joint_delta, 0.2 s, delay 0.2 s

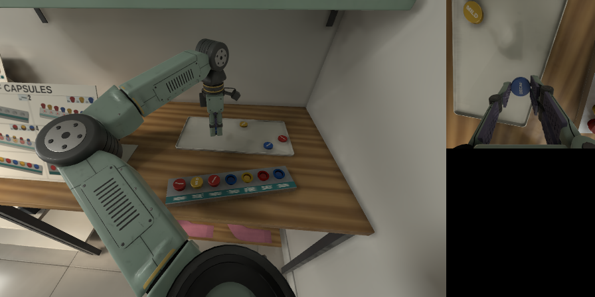R joints -61 106 76 96 72 101 37, 718 89 879, 1 0 -100, -97 -24 -1, 35. Torso joints 514. Base. Head 6 45. Camera 237 9 1247, 71 8 -70, 11 -99 0

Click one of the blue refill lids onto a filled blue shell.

R421509436676434493387465 B500500500
